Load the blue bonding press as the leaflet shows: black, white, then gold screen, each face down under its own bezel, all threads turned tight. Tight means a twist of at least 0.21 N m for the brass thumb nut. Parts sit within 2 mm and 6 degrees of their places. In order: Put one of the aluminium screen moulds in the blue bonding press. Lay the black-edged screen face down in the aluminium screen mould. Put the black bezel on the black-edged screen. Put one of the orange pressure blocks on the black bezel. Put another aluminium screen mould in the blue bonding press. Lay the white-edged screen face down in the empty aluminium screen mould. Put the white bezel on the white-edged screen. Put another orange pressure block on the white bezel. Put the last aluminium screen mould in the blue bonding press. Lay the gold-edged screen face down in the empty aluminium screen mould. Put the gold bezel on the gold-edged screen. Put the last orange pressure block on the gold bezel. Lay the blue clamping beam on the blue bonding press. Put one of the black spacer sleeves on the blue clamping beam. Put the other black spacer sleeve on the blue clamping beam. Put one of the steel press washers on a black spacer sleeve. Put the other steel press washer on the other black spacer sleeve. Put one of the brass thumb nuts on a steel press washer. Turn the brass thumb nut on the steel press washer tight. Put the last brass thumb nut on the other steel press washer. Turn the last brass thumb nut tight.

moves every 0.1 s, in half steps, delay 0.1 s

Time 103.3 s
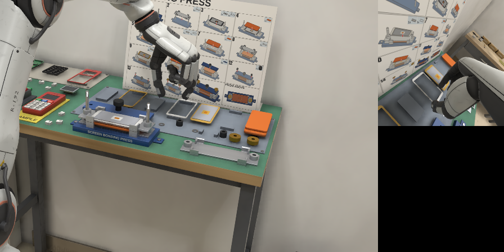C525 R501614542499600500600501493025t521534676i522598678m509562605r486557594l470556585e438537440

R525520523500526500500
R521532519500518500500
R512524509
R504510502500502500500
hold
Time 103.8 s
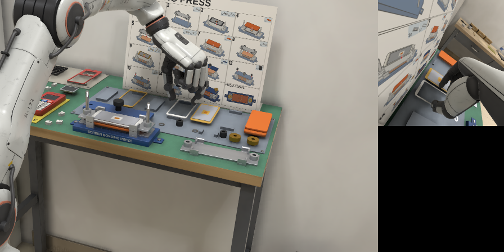C525 R507620548500600500596500472025t521534676i522598678m509562605r486557594l470556585e443548453

hold
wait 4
R498496498
hold
R500498498
hold
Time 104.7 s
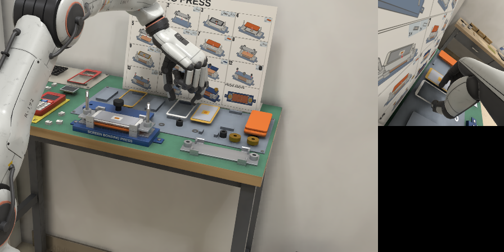C525 R507620548500600500596500472025t521534676i522598678m509562605r486557594l470556585e443548453

hold
R500506498
R500514498
R502518498
R502514498
R500510498
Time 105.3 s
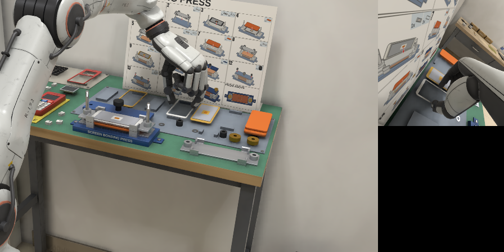C525 R507623548500600500596500472025t521534676i522598678m509562605r486557594l470556585e443548453

R498506498
hold
R500502498
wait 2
Rt500502500i500498500
Rt500504500i500495500
Rt500504500
Rt500505500i500494500
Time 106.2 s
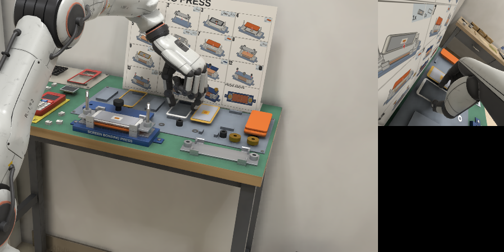C525 R507624548500600500596500472023t521535677i521598678m509562605r486557594l470556585e443548453

Rt500505500i500493500
Rt500505500i500493500
Rt500505500i501491499
Rt500500499i501491499
Rt500504499i500494499
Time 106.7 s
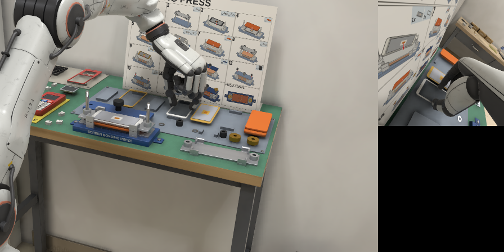C525 R508624548500600500596500472018t521538677i521593679m509562605r486557594l470556585e443548453

Rt500509498i501490497m500500498r499500498l501500498
Rt501515497i502486496m500499495r500500496l501501496
Rt501516497i502485496r500500496
Rm500500495r500500496l501501496
Rm500500495r500500496l501501497
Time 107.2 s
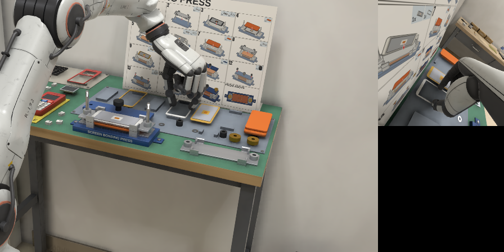C525 R507624548500600500596500472018t521537677i521591679m509561601r486557590l470556581e443548453

Rr500500496l501501497
Rm500500496r500501496l500501497
Rm500500496r500501496l500500497
Rm500500496r499501496l500501497
Rm500500496r499501497l500501497
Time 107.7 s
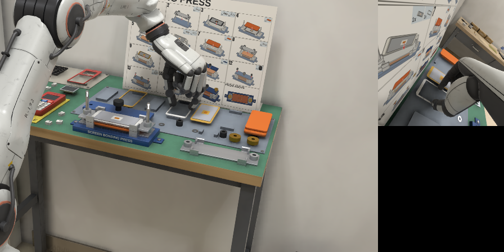C525 R507624548500600500596500472018t521537677i521591679m510562594r486558583l470558576e443548453

R498502498
Rm500502498r500502498l500501498
R500498498
R500488498500498500500
R500476498500496500500m500501499r499502499
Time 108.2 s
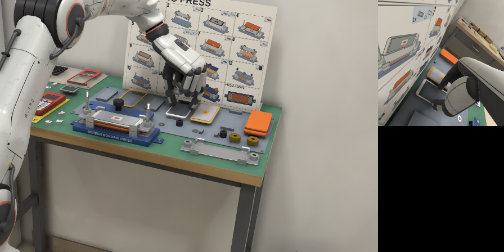C525 R507624548500600500596500472019t521537677i521591679m510563590r486560580l469560572e443548453

R498458496500488500500
R494448492500480500500
R489446487502472500500
R485450483502466500500
R481452479502464500500
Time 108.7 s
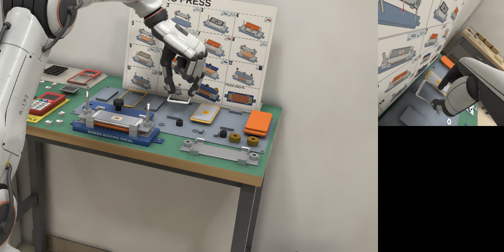C525 R506612546500600500599500489019t521537677i521591679m510564589r485561579l469560572e441542447

R477456475502464500500
R472462469502464502500
R468468466502464502500
R466474464502464500500
R464478464502464500500
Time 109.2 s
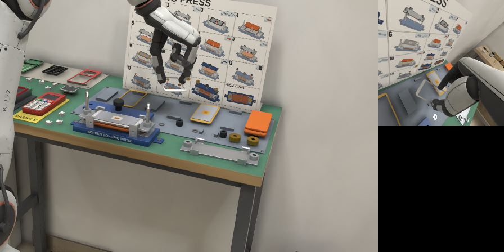C525 R498602539499600501597501524019t521537677i521591679m510564589r485561579l469560572e436531429

R464480464502464502500
R464484462500464502500
R464488460500464502500
R462490460502464502500
R462492462502464502500
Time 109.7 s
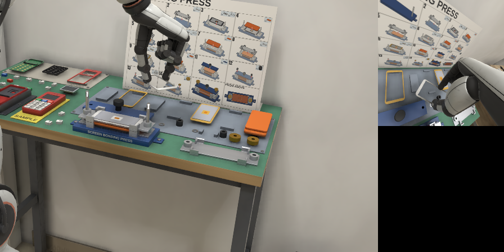C525 R488599530498600501583501556019t521537677i521591679m510564589r485561579l469560572e430525410

R462494462500464502500
R462496462500464502500
R462498462502464504500
R462502462502464504500
R462506462500462502500
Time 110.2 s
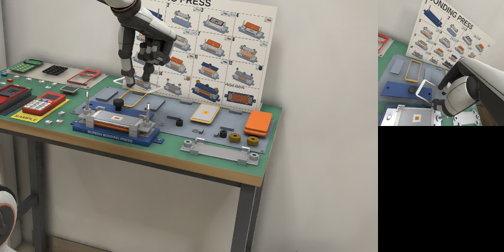C525 R477598520497600502559500581019t521537677i521591679m510564589r485561579l469560572e425523394

R462512462500462502500
R464520464500464504500
R473538471500472504500
R481556481498480504500
R490558491498490502500
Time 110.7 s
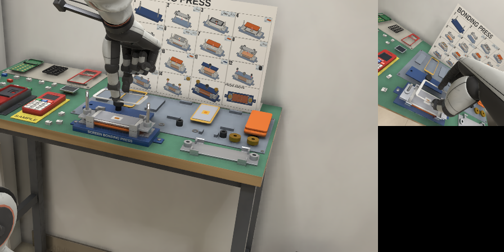C525 R468605511496600501531500595019t521537677i521591679m510564589r485561579l469560572e421524385

R496548496500496502500
R500528498
hold
R500502498
hold
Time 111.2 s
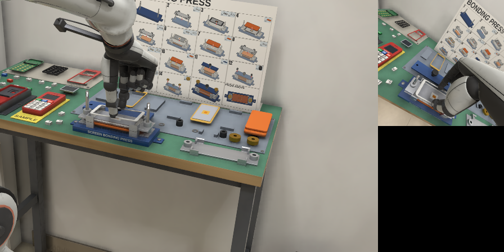C525 R467613510495600500528501596019t521537677i521591679m510564589r485561579l469560572e421523386

hold
R500498500
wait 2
R500502498502502502500
R500502498502502504500
R502502498
R502502500500500502500
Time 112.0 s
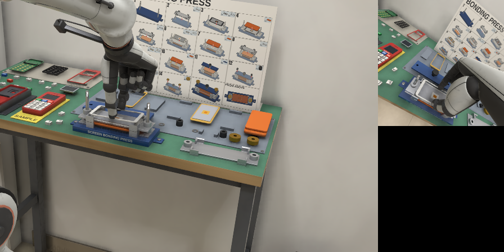C525 R467614510494600501529500596019t521537677i521591679m510564589r485561579l469560572e421523386

R500506500
R500508500
R500510498
R502510498
R500508500
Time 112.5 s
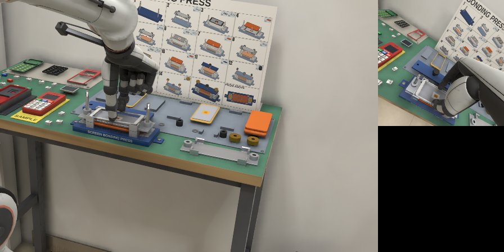C525 R467616510493600501529501596019t521537677i521591679m510564589r485561579l469560572e421523387

R500504500
hold
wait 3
Rt501511497i502491497m499500503r500499502l501499502
Rt501502499i501502499m499499506r500499506l501498504
Rt500496499i500509499m499498513r500497512l501497510
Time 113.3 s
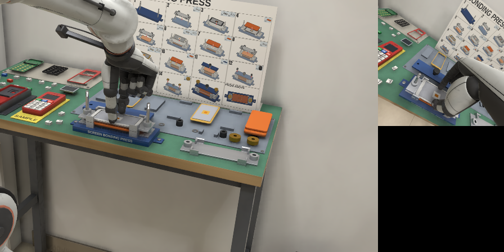C525 R467617510493600501529501596019t521537677i521591679m510564589r485561580l469559573e422523387

Rt500494500i499510500m500499507r500498507l501498506
Rt500494500r500500503l500499503
Rt500497500i500502500m500500503r500500503l500500502
Rm500500503r500499504
R500496498m500500503l501500502
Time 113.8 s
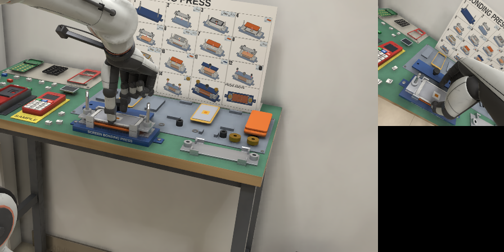C525 R467617510493600501529501596029t521532677i522601678m509562601r486558591l469556582e422523387

R500486498m500500503l501500502
R502470500500502500500l501499502
R510452501500508500500m500500503
R522440503500516500500
R540442508498526500500
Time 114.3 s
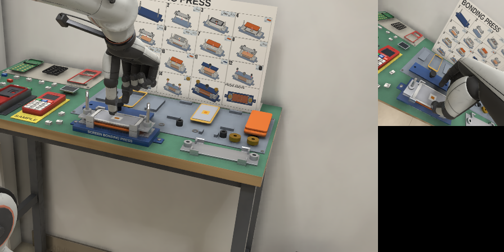C525 R468609511493600502533500594029t521532677i522601678m509562605r486557594l470555585e421523386

R557452513498532500500
R569468519498534498500
R575478518498536498500
R577488520498536498500
R579494520498536498500
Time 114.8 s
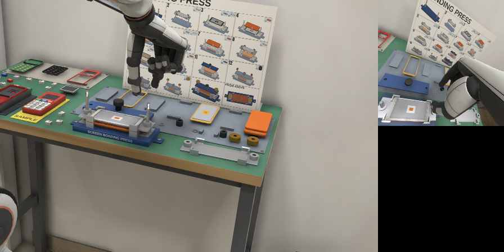C525 R485599515493600503560502580029t521532677i522601678m509562606r486557594l470555585e424523391

R581500520498536496500
R579500520498536496500
R579500520498536496500
R579500518498536496500
R579500518498536496500
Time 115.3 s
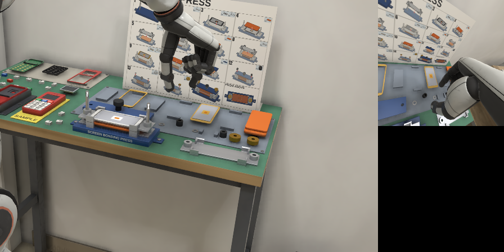C525 R507599520495600502583503555029t521532677i522601678m509562606r486557594l470555585e431524405

R579500520498536496500
R579502520498536496500
R579502520498536498500
R579500520498536498500
R579502520498536496500
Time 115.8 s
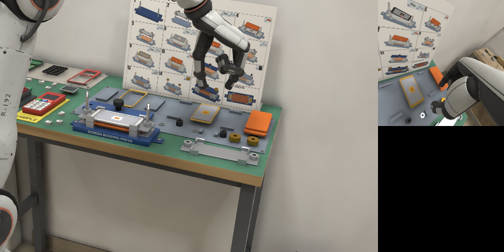C525 R526599524496600502596503528029t521532677i522601678m509562606r486557594l470555585e442529421

R577508518498536496500
R577512518498536496500
R575520520498534498500
R571530518498534498500
R561548515498532498500
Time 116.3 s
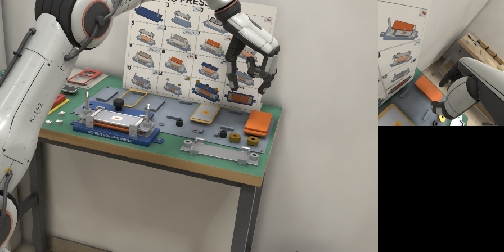C525 R550602530498600501600502491029t521532677i522601678m509562606r486557594l470555585e457543440

R549562512498528498500
R530562508500520498500
R512552503500510498500
R502528500
R498512500
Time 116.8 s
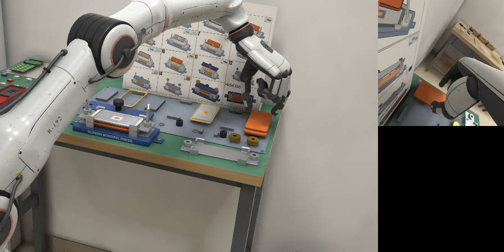C525 R559616532499600500596501472029t521532677i522601678m509562606r486557594l470555585e466559452

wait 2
R500498498
hold
Rt500503500i499497500
R498506498t500505499i500496499m500500499l500500499
R498514498t500502500i500498500m499500500l501500500
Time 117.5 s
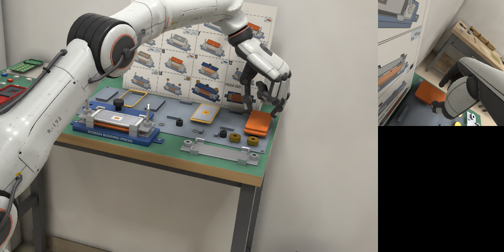C525 R559618532499600500596501472027t521533677i521600678m509562606r486557594l470555585e466559452

R498516498t500504499i500495499m500500499l500500499
R498512498t501509498i501490498m500500496r500500496l501501497
R500508498t500501500i500499500m500500501r501500500l501500500
R500506498t499496501i499504501m500500502r500500501l500500501
Rt499493502i499506502
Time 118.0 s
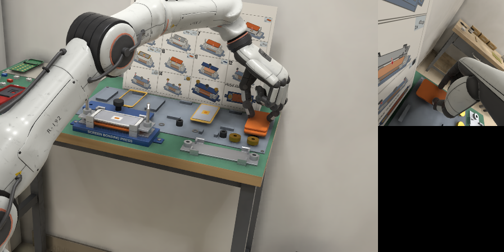C525 R559622532500600500596500472017t522540675i522594677m509561604r486557592l470556583e466558452

Rt499494502i499504501l500500501
Rt500495501i500501500
hold
Rt500505500i500495500
Rt500508500
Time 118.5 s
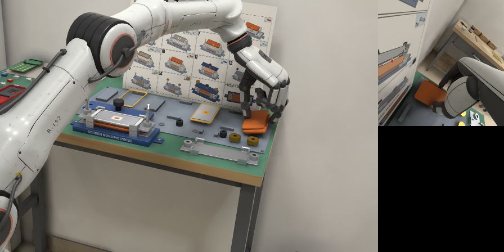C525 R559622532499600500596501472027t521532677i522599678m509562605r486557594l470555585e466559452

Ri499498500
Rt500508499i500500499
Rt500507499
Rt500507499
Ri500501500
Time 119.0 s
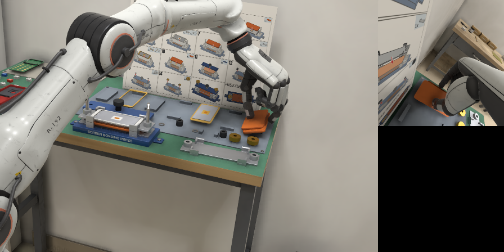C525 R559622532499600500596501472018t521540677i522597678m509562605r486557594l470555585e466559452

Rt501506499
hold
R500502498t500505500
Rt500505500
Rt500505500
Rt500507499
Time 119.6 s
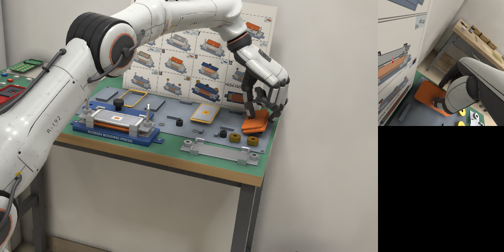C525 R559622532499600500596501472015t521544678i522598678m509562605r486557594l470555585e466559452

Rt500508499
hold
Rt501508499
Rt501509499
hold
Rt501510498
Rt501510498
hold
Rt501510498i499500500
Rt500510498
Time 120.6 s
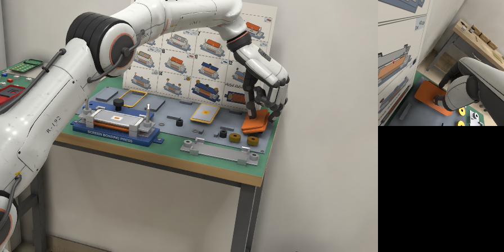C525 R559622533499600500596501472011t521549678i522599678m509562605r486557594l470555585e466558452

hold
hold
Rt500504500
hold
Rt500498500i501497500
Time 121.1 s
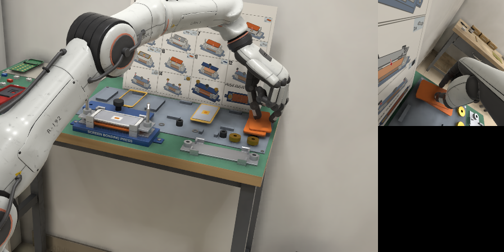C525 R559621532499600500596501472001t522558676i521599678m509562605r486557594l470555585e466559452

Rt500504498i501491499m500500498r500500498l500500498
Rt501511496i502485497m500499495r500500496l501500496
Rt502515495i502484496r500500496l501501496
Rm500500495r500500496l501501496
Rt501507497i501492498m500500495r500500496l501501496
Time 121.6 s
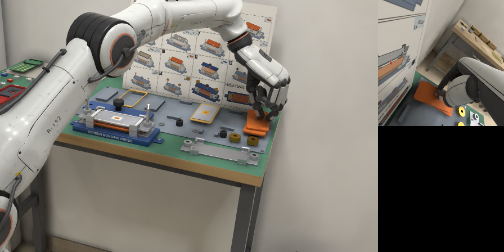C525 R559622532500600500596500472000t523568673i523587676m509561601r486557590l470556581e466559452

Rt500506498r500501496
Rm500500496r500501496l500501497
Rt498491503i498508502m499501509r500500508l500499507
Rt499495502i499502501m499501508r500500507l500498507
Rt499491504i499504502m500501508r500500507l500499507
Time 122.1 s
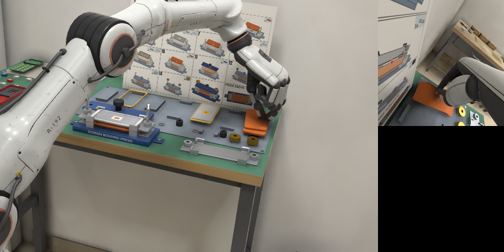C525 R559622532500600500596500472000t522569673i523587676m509561597r486557587l470557578e466559452

R498502498t499493503i499499501
R498500498i500498500m500500502
R498500500i500495500
R498498500i501495500
R498496498i500496500
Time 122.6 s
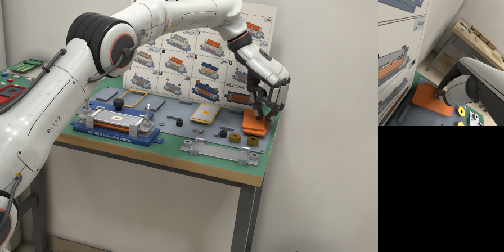C525 R559621532500600500596500472000t521563676i522589678m509562605r486557594l469556585e466559452

R498496498i500495500
R498496498i500495500
R500498498t500487500i500501500
Rt500482500i499508500
Rt501480500i499514500
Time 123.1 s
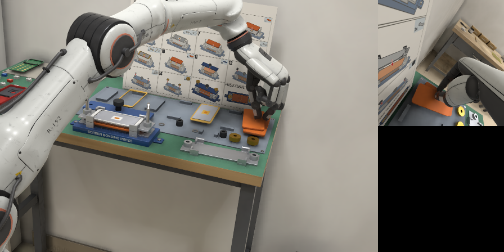C525 R559621532499600500596501472000t521558677i523582678m509562606r486557594l469556585e466559452

Rt500480500i499516500
Rt500488500
hold
hold
hold
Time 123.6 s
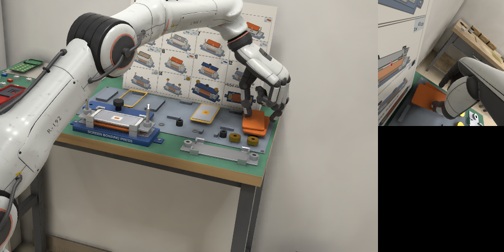C525 R559621532499600500596501472027t521532677i522600678m509562606r486557594l469556585e466559452

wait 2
R498492498
R498482498
R498468498
R498460498
R498468498
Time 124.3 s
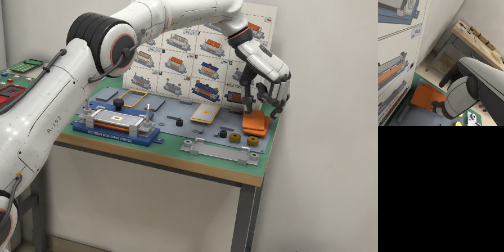C525 R559618532500600500596500472028t521532677i522600678m509562606r486557594l469556585e466559452

R498484500
hold
hold
hold
R492498500500494500500t500502500i500498500
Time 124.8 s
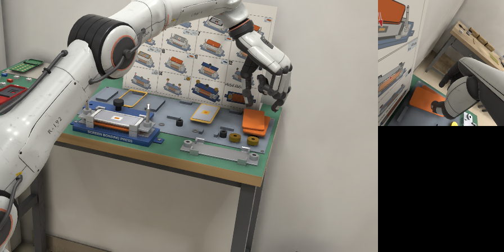C525 R559614533499600500596501472028t521532677i522600678m509562606r486557594l469556585e466559452

R484500503500488500500
R480512505500482500500
R484524505500482500500
R490520503500488500500
R496506500
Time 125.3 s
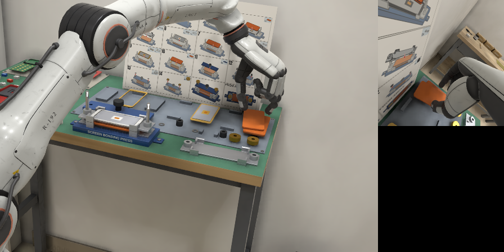C525 R556618534499600499599501485025t521534677i522599678m509562606r486557594l469556585e463554449

R500498498
hold
hold
hold
R498506500
R498514500
